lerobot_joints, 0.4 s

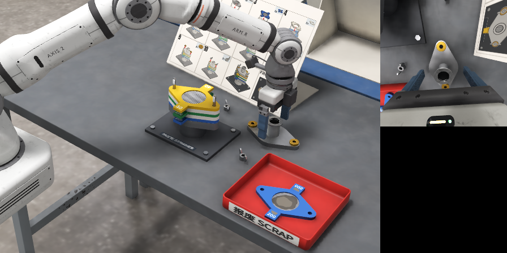R joints 44 56 62 0 62 -130, 562 -484 44, 0 0 -100, 100 -7 0, 98. Torso joints 507. Base. Camera -645 -1010 978, 68 44 -59, 56 -83 2
{"j1.pos": 44.0, "j2.pos": 56.2, "j3.pos": 61.9, "j4.pos": 0.0, "j5.pos": 62.1, "j6.pos": -130.2, "grip.pos": 89, "t1.pos": 506.9, "forward.pos": 0.0, "left.pos": 0.0, "turn_left.pos": 0.0}

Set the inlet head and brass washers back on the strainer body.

{"j1.pos": 44.0, "j2.pos": 58.4, "j3.pos": 62.2, "j4.pos": 0.0, "j5.pos": 59.6, "j6.pos": -130.8, "grip.pos": 89, "t1.pos": 506.9, "forward.pos": 0.1, "left.pos": 0.0, "turn_left.pos": 0.0}
